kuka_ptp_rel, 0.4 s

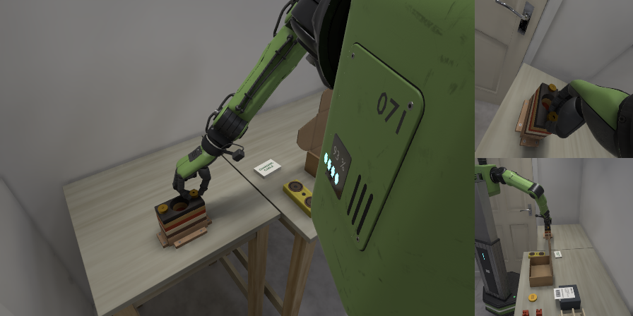R joints -53 73 103 -7 64, 292 -429 127, 3 -1 -100, 98 19 3, 17, tips 16 32 123, 23 63 124, 6 65 124, -10 41 58. Torso joints 929. Base. Camera 212 136 686, -5 -78 -62, -100 8 -2

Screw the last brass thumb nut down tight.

PTP_REL {A1 2.84, A2 -5.07, A3 6.41, A4 -19.73, A5 12.49}
GRIP(2.4)
SET_middle({middle_x 0.0, middle_y -1.2, middle_z 0.0})
SET_ring({ring_x 0.0, ring_y 0.6, ring_z -1.0})
